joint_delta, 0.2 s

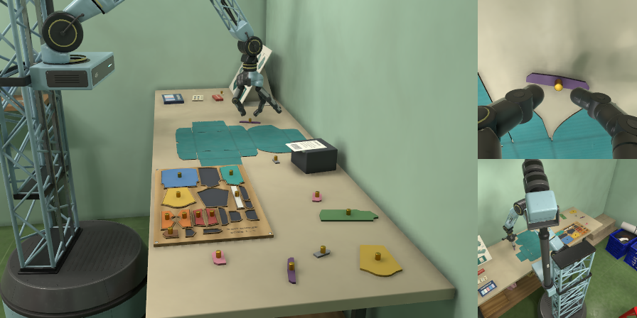R joints -17 52 4 95 -5 34 29, 729 238 44, 0 0 -100, 100 -9 0, 30, tips 0 -28 176, 30 122 159, 0 25 178, -30 125 157. Torso joints 551. Base. Camera 649 -1738 582, 2 93 -36, 100 -2 0

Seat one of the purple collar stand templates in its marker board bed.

R500502500500500498500499t500501500i500503497m500499500r500500500 B500500500
